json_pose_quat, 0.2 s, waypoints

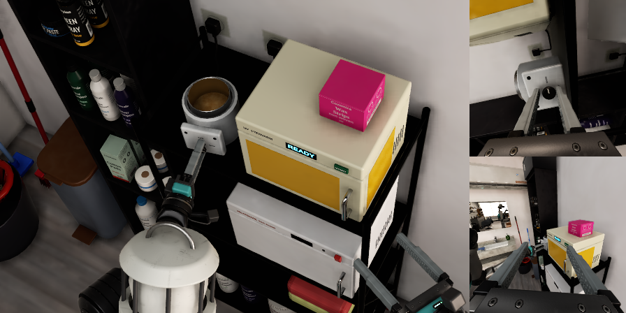R 374 -117 327, 22 97 -7, 96 -23 -16, 80. L 427 429 43, 90 44 -1, -7 11 -99, 33. Camera -64 -382 1445, 32 44 -84, 68 -72 -12
{"right": {"position": [0.374, -0.117, 0.327], "rotation": [0.466, -0.606, -0.410, -0.498], "gripper": 0.080}, "left": {"position": [0.427, 0.429, 0.043], "rotation": [0.619, -0.577, 0.416, -0.334], "gripper": 0.033}}

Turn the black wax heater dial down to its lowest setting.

{"left": {"position": [0.427, 0.429, 0.044], "rotation": [0.620, -0.576, 0.415, -0.335], "gripper": 0.025}}
